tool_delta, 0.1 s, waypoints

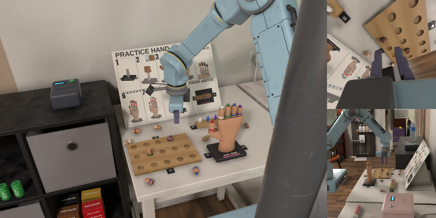R 31 493 784, 1 100 0, -7 0 -100, 25. Base. Camera 608, -2 51 86, 100 3 0

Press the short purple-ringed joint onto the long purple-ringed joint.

R479491545501499511500 B500501500
